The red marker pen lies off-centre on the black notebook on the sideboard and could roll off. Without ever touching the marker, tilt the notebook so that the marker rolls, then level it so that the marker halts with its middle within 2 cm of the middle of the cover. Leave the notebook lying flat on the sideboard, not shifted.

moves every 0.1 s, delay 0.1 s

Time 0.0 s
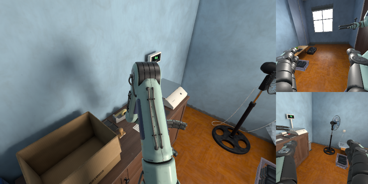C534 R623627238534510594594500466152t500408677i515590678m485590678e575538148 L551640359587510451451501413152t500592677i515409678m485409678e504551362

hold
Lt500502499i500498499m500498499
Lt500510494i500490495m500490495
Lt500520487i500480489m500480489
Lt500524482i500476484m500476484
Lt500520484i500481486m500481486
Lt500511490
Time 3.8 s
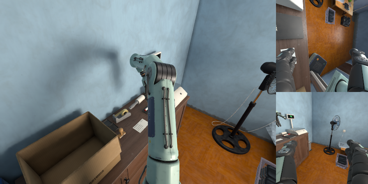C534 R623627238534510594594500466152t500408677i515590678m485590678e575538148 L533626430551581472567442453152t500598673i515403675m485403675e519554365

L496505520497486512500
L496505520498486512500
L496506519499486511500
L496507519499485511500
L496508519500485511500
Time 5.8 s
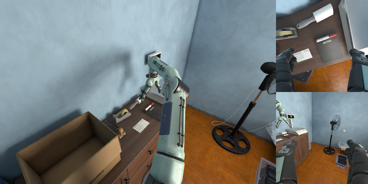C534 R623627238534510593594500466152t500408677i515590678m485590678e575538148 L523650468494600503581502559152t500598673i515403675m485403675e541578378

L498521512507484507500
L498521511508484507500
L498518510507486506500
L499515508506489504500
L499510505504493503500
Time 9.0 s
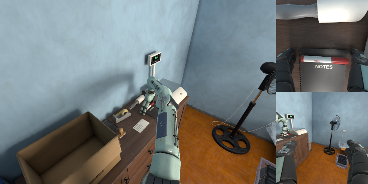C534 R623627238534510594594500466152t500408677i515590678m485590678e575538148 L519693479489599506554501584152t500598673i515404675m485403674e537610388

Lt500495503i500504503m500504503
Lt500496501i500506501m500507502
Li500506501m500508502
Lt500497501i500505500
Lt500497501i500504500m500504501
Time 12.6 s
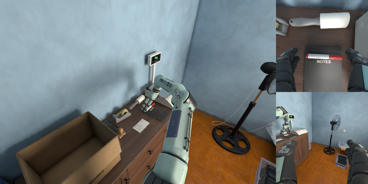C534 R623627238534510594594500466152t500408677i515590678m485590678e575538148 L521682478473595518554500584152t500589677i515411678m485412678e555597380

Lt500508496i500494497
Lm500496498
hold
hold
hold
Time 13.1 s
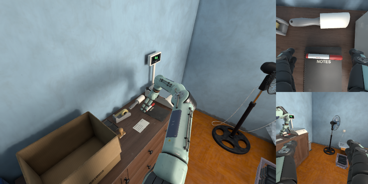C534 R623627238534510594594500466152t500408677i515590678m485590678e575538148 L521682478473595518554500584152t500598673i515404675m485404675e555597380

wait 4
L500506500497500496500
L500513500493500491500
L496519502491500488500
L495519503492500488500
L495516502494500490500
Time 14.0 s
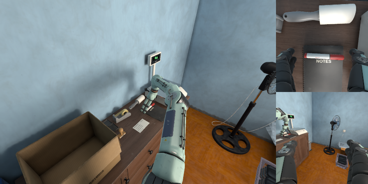C534 R623627238534510594594500466152t500408677i515590678m485590678e575538148 L521687478482598510554501584152t500598673i515404675m485403675e545602385

L497511501496500493500
L498506500
hold
hold
hold
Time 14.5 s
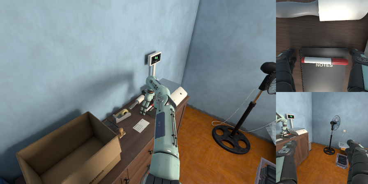C534 R623627238534510594594500466152t500408677i515590678m485590678e575538148 L520692478492600503554501584152t500598673i515404675m485403675e534610388

L500500500t500497502i500503501m500502501
Lt500495503
Lt500492504i500505502m500505502
Lt500496502i500502502m500503502
Lt500497501i500502502m500504502
Li500503502m500503502
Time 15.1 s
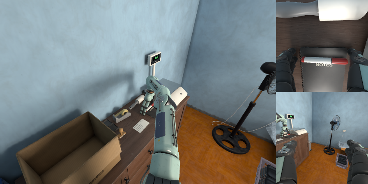C534 R623627238534510594594500466152t500408677i515590678m485590678e575538148 L520692478493600504554501584152t500593676i515407677m485407676e534610388

Lt500497501i500506501m500505501
Lt500496501i500506501
Lt500495501i500505500m500504501
Lt500494500i500504499m500506500
Lt500499500i500504499
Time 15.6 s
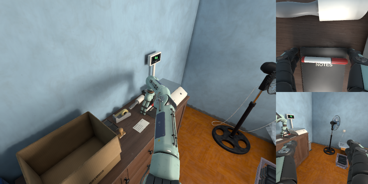C534 R623627238534510594594500466152t500408677i515590678m485590678e575538148 L520692478493600504554501584152t500591676i515414679m485411678e534610388

Lt500500501i500499500m500506501
Lt500493503i500503502m500504502
Lt500485505i500509503m500508504
Lt500478506i500515504m500514505
Li500515503m500515504
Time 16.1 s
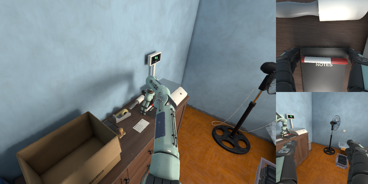C534 R623627238534510594594500466152t500408677i515590678m485590678e575538148 L520692478493600504554501584152t500589677i515416678m485414678e534610388

Lt500480505m500515504
L500498499501500501500
L501495499502500503500
L502490499503501505500
L503486499505501506500
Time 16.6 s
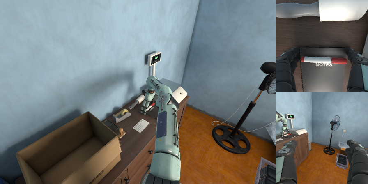C534 R623627238534510593594500466152t500408677i515590678m485590678e575538148 L520691478490599505554501584150t500588677i515416678m485414678e537608387

L503485498505500507500
L503485497504500508500
L503487497504500507500
L503488498504500506500
L502492499
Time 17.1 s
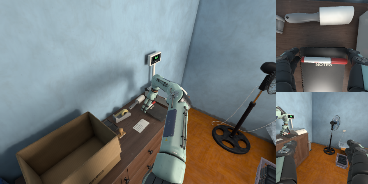C534 R623627238534510593594500466152t500408677i515590678m485590678e575538148 L521684477479597514555500584150t500588677i515416678m485414678e549598382

hold
L500499500500500501500
hold
L500499499
L500499499
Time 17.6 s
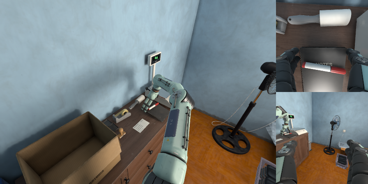C534 R623627238534510594594500466152t500408677i515590678m485590678e575538148 L521682477477596515555500584150t500588677i515416678m485414678e552597381

L500498499500500501500
L501496499500500502500
hold
L500499500500500501500
hold
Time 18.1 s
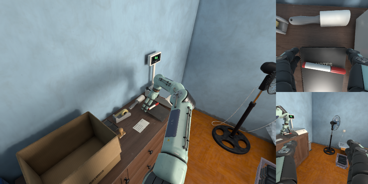C534 R623627238534510594594500466152t500408677i515590678m485590678e575538148 L522681477475596515555501584150t500588677i515416678m485414678e553596380

hold
L500499499
hold
L500498499500500501500t500482505i500516504m500515504
L502494498502500503500
L503491498503500505500
L502497499500500501500
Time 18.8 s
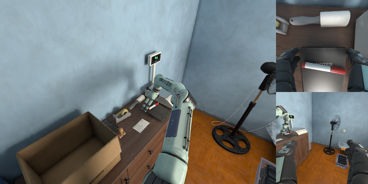C534 R623627237534510593594500466152t500408677i515590678m485590678e575538148 L522681477474595517554500584150t500588677i515416678m485414678e555595379

L497506501497500497500
L496507502497500497500
L498502501
hold
hold
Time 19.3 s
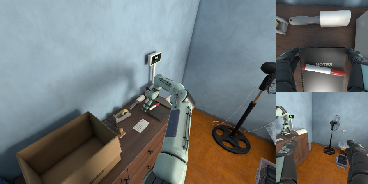C534 R623627238534510594594500466152t500408677i515590678m485590678e575538148 L521682477475596515555501584150t500588677i515417679m485414678e553596380

L500500500
hold
L501498499
L502493498502499503500
L503490498503499505500
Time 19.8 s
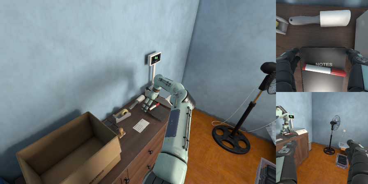C534 R623627238534510594594500466152t500408677i515590678m485590678e575538148 L522681477475596515555501584150t500588677i515417679m485414678e553596380

L502497499501500502500
L497506501498500497500
L496508502497500496500
hold
hold
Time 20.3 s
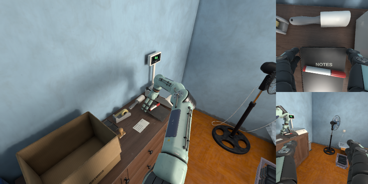C534 R623626237534510594594500466152t500408677i515590678m485590678e575538147 L521682477475596516554500584150t500588677i515417679m485414678e553596380

hold
hold
hold
L502492498502500504500
L504488496504500507500
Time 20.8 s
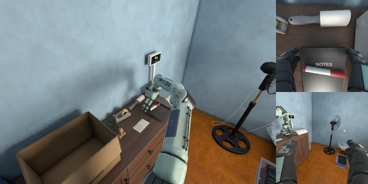C534 R623627238534510594594500466152t500408677i515590678m485590678e575538148 L521682477475596516554500584150t500588677i515417679m485414678e553596380

L502496498501500502500
L498507501497500496500
L495509503496500496500
hold
hold
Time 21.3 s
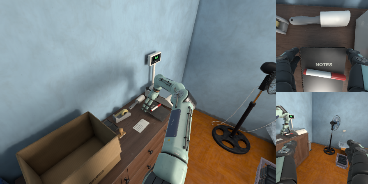C534 R623626237534510594594500466152t500408677i515590678m485590678e576538147 L522682477475596516554501584150t500588677i515417679m485414678e554596380

L500498499
hold
hold
hold
hold
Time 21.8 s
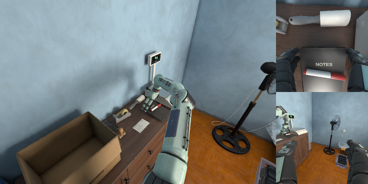C534 R623627237534510593594500466152t500408677i515590678m485590678e575538148 L521682477475596515554501584150t500588677i515417679m485414678e553596380

L502493498502500504500
L504488497504500506500
L503496498501500502500
L497507501497500496500
L495510503496500496500
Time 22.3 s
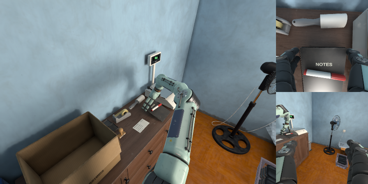C534 R623627238534510594594500466152t500408677i515590678m485590678e575538148 L522679477471594518554500584150t500588677i515417679m485414678e556594379

hold
Lt500483504i500516504m500516504
L501498499500500500500
hold
hold
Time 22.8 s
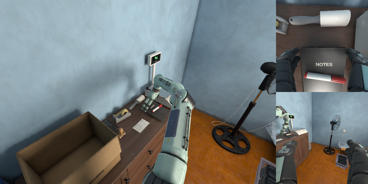C534 R623627238534510594594500466152t500408677i515590678m485590678e575538148 L521682477475596515554501584150t500589677i515417679m485415678e553596381

L498507501497500496500
L496515503495500492500
L493518503494500491500
L495516502494500492500
L497512501495500493500
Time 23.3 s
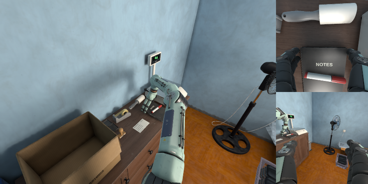C534 R623627237534510594594500466152t500408677i515590678m485590678e575538147 L521687478484598509554501584150t500589676i515417679m485415679e544602384

L498510501496500495500
L499506501498500497500
L500503500499500498500t500486504i500511503m500510503
L500501499500500498500t500495502i500504501m500504501
L500501500500500499500t500501500i500499500m500499500
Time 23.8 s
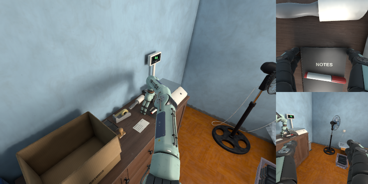C534 R623627238534510594594500466152t500408677i515590678m485590678e575538148 L520692478492600504554501584150t500589676i515417679m485415678e534609388

hold
Lt500501500i500499500m500499500
hold
Lt500503500i500497500m500497500
Lt500506499i500493499m500493499
Lt500509496i500490497m500489496
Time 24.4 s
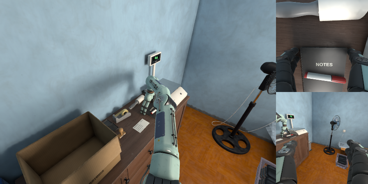C534 R623627238534510594594500466152t500408677i515590678m485590678e575538148 L520692478493600503554501584152t500593676i515413678m485411678e534610388

Lt500508496i500492497m500490496
Lt500502498i500495497m500494497
Lt500499500m500499499
L500498500t500497501m500502500
L500494500
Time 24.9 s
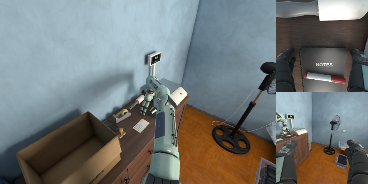C534 R623627238534510594594500466152t500408677i515590678m485590678e575538148 L520692478493600503554501584152t500599673i515404675m485402674e534610388

L500488500
L500479500
L500468500
L500461499501500500500
L499461496504500500500
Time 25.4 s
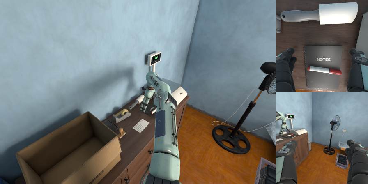C534 R623627238534510594594500466152t500408677i515590678m485590678e575538148 L520681478493600504555500584152t500598673i515404675m485403674e534605388

L499463494506500500500
L500465492507500500500
L500466490508500500500
L500467487509500500500
L499466484510500500500
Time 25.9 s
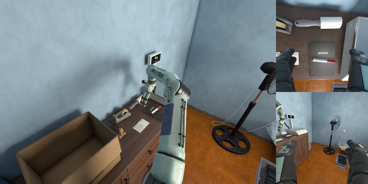C534 R623627238534510594594500466152t500408677i515590678m485590678e575538148 L520662475494598517555489583152t500598673i515404675m485403674e543582379

L499468483510500500500e514456469
L499475486507499500500e510469475
L500484490504499501500e504481484
L500493496e501491493
Le500498499
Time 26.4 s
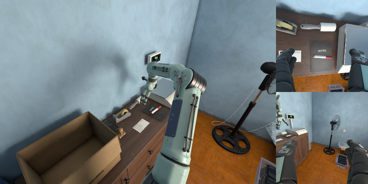C534 R623626238534510594594500466152t500408677i515590678m485590678e575538148 L519648468494595530554478581152t500598673i515404675m485403674e548561365

hold
L500500500
hold
hold
hold
L500499500
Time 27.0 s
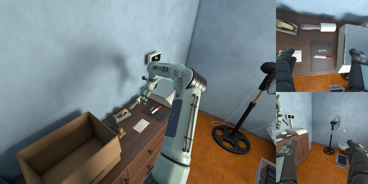C534 R623627238534510594594500466152t500408677i515590678m485590678e575538148 L519648468493595530554478581152t500598673i515404675m485403674e549561364

hold
hold
hold
hold
hold
